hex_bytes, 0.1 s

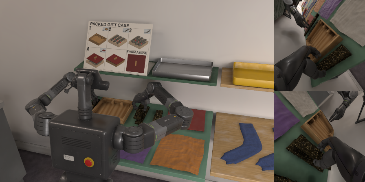R -22 971 1439, 7 97 23, -96 0 29, 36, tips 15 20 125, 24 70 126, 7 71 125, -10 42 57, -22 41 52. L -373 968 1552, 7 97 23, -96 0 28, 55, tips 15 -12 124, 23 -82 126, 6 -82 125, -10 -40 66, -22 -39 60. Base. Camera 1788, -2 50 86, 100 5 0

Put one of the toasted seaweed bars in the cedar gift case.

8028A27F3800800800C768008008008008008008008008008008008008008008008008008008008008006E1800800800800800800800800800800800800800800800800800800
